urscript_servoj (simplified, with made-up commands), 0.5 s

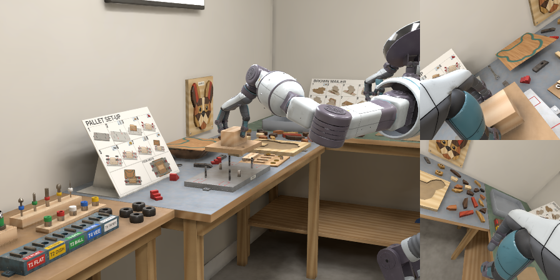R joints -27 97 88 135 81 -83 53, 569 -332 224, -1 0 -100, 100 -1 -1, 14, tips 22 34 153, 23 82 155, 8 55 93. L joints 136 102 -82 119 73 -77 40, 562 615 175, 1 0 -100, -92 -38 -1, 52, tips 21 -22 153, 33 -94 155, 9 -94 155. Torso joints 290. Base. Camera -1091 2110 555, 76 -63 -18, -64 -77 -1
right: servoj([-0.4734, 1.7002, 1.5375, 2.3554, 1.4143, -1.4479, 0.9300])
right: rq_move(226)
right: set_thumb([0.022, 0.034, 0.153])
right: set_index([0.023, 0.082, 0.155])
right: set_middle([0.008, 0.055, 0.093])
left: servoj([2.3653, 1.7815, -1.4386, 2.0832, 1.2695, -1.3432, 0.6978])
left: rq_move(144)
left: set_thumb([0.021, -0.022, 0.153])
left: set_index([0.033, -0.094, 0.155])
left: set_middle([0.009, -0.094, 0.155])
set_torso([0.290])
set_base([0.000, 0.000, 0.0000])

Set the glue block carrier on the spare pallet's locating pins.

right: servoj([-0.4757, 1.6983, 1.5357, 2.3560, 1.4121, -1.4464, 0.9290])
right: rq_move(225)
right: set_index([0.023, 0.082, 0.154])
right: set_middle([0.008, 0.055, 0.092])
left: servoj([2.3819, 1.8563, -1.5121, 2.0469, 1.2554, -1.2750, 0.6209])
left: rq_move(176)
left: set_thumb([0.022, -0.052, 0.146])
left: set_index([0.032, -0.078, 0.152])
left: set_middle([0.008, -0.078, 0.151])
set_torso([0.292])
set_base([0.000, 0.000, 0.0001])
